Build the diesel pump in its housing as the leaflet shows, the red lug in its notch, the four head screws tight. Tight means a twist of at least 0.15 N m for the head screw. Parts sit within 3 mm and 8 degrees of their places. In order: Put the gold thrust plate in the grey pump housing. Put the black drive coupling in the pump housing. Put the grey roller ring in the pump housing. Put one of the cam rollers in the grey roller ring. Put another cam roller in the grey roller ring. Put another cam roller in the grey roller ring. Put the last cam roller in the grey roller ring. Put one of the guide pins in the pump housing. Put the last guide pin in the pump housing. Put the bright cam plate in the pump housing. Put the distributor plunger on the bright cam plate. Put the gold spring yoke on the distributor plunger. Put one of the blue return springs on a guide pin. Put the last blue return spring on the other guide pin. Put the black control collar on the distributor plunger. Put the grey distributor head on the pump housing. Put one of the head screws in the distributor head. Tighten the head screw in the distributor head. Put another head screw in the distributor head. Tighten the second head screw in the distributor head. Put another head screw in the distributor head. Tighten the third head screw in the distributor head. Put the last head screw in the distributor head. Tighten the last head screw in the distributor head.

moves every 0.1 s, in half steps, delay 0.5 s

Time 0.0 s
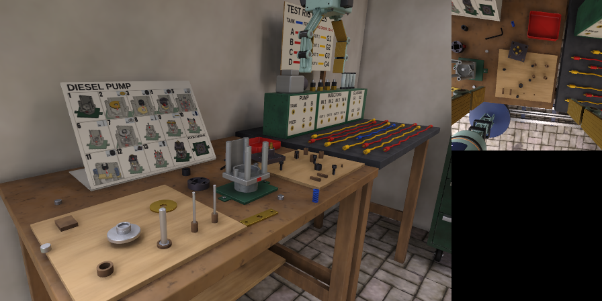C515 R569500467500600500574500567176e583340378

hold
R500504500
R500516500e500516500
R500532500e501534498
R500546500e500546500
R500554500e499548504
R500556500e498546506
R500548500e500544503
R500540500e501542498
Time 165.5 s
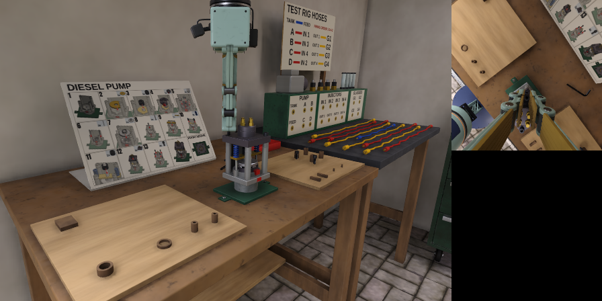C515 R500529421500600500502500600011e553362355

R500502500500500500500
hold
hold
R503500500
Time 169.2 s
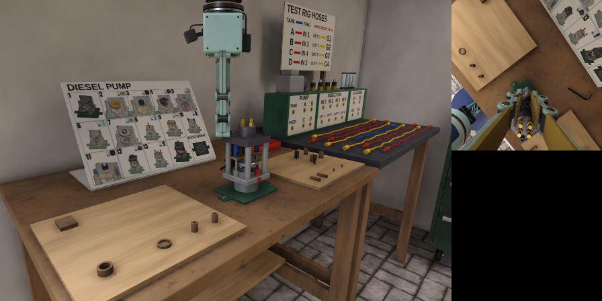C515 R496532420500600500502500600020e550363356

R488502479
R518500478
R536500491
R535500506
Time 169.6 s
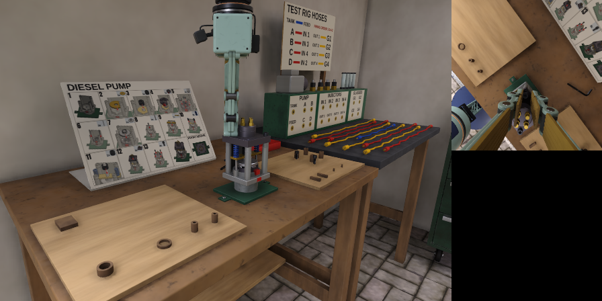C515 R500532422500600499502501600020e551363358

R515502521
R482500522
R461500509
R464502491
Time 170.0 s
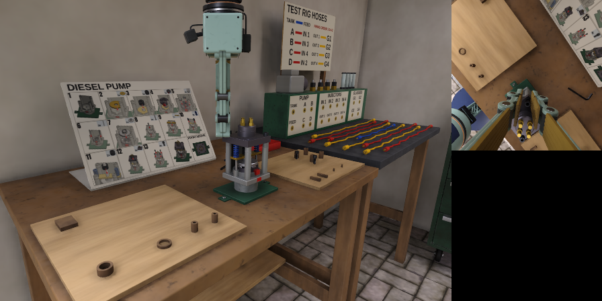C515 R497532420500600501502499600020e550363356

R485502477
R516500477
R536500491
R537500507
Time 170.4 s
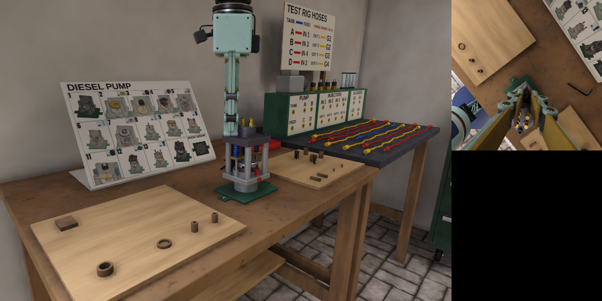C515 R500532422500600499502501600020e551363358

R523502519
R485502521
R463500508
R463502493
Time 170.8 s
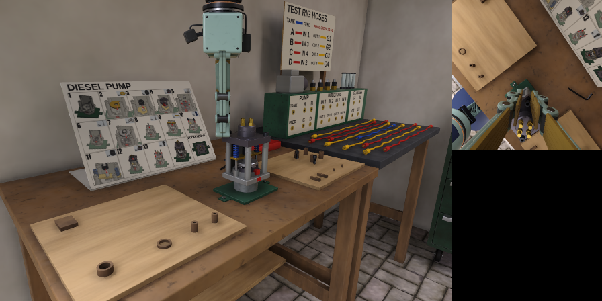C515 R496532420500600501502499600021e550363356

R488502479
R518500478
R536500491
R535500506
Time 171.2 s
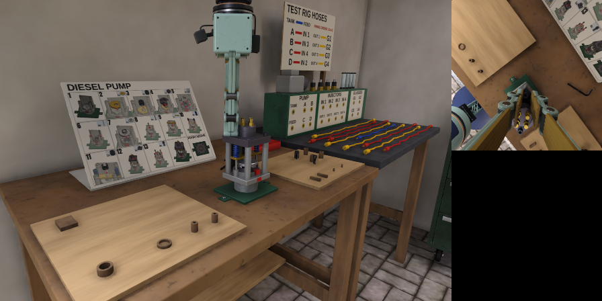C515 R500532422500600499502501600020e552363358

R523502519
R486502519
R464500509
R464502491
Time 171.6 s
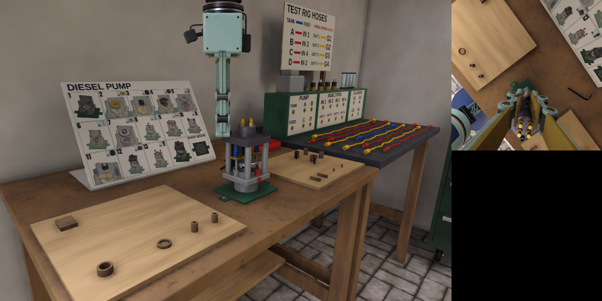C515 R496532420500600501502499600020e550363356

R486502478
R516502477
R534502490499498502500
R531504498497484500500
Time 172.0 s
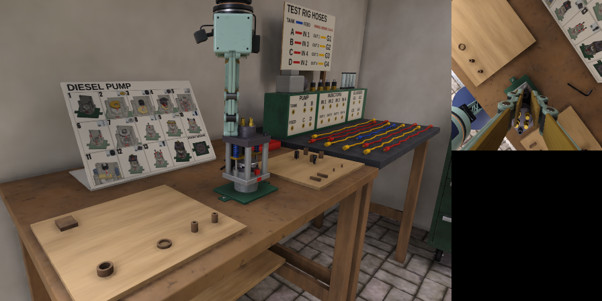C515 R501532422499600499502501600020e552363358

R511506505497468498500
R501506506497454498500
R499506504498450499500
R500506503500466500490
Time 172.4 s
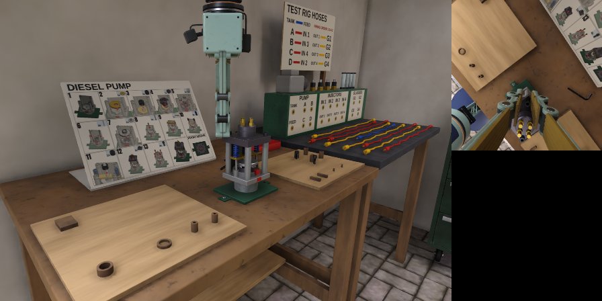C515 R497532420500600501502499600020e550363356

R499506502
hold
hold
hold
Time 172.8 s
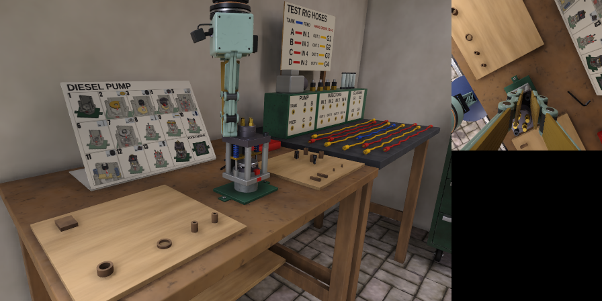C515 R500532420500600500481500598018e551363356

hold
R500504500500500500496
hold
hold
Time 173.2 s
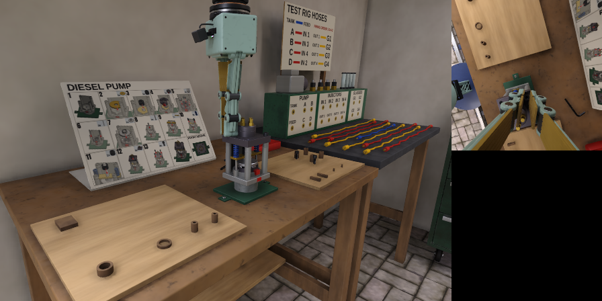C515 R500532421500600500467500594012e551363357

R500504500500516500500
R500504500500532500500
R500504500500540500500
R500504500500540500500
R500504500500540500500
R500504500500542500500
R500504500500542500500
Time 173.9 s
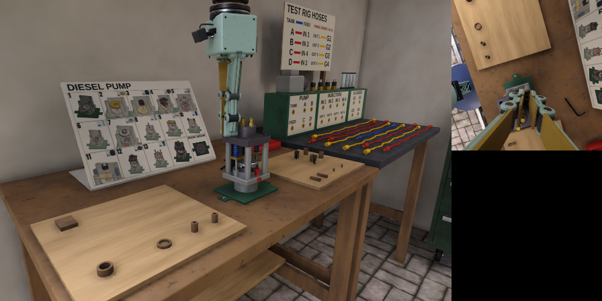C515 R500532421500600500470500595012e551363357

R500504500500540500500
R500504500500540500500
R500504500500538500500
R500504500500526500500
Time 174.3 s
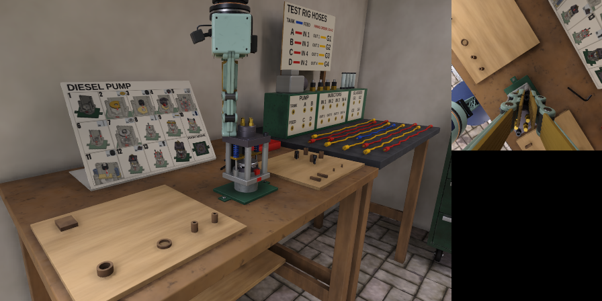C515 R500532421500600500498500600012e551363357

hold
hold
R500500500500500500500
hold
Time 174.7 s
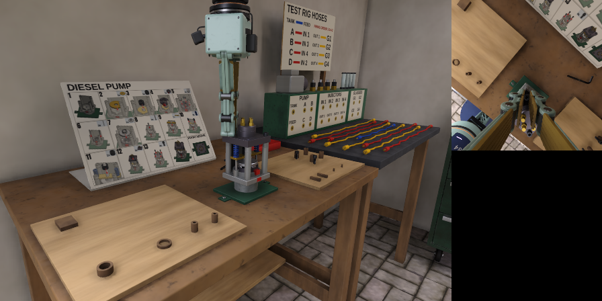C515 R500532421500600500524500597012e551363357

hold
hold
R500500500500500500514
R500500500500500500506
hold
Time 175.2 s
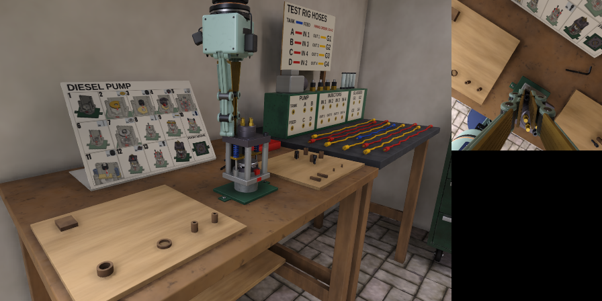C515 R500532421500600500538500593012e551363357

hold
R500502500500498500500
R502502501500484500500
R503502500499464502500
R506500499499452502500
R506500499500452500500
R503498500501468498500
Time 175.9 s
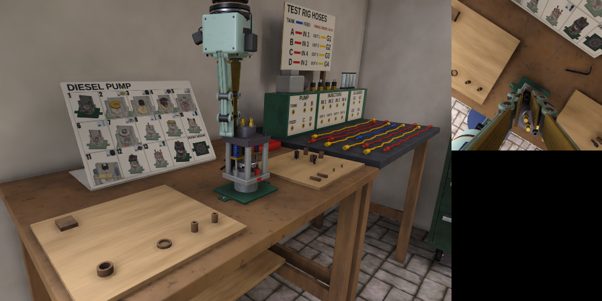C515 R500532421500600500538500593018e551363357

hold
R500500500500498500500
hold
hold
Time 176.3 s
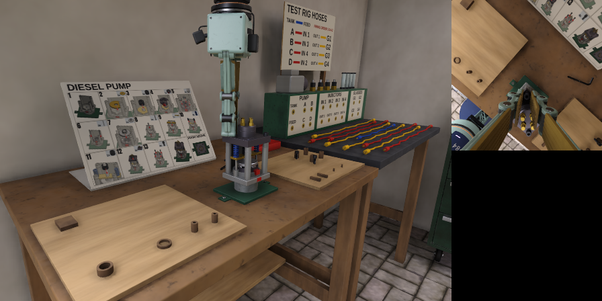C515 R500532421500600500521500598018e552363357

R501500508
R498500516
R481500513
R463502508
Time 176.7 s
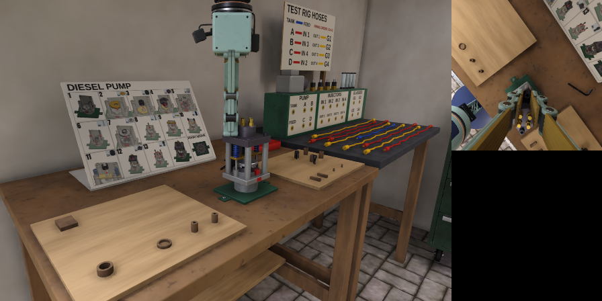C515 R501532421500600500502500600018e552362356

R466502493
R487500481
R518500478
R537500490
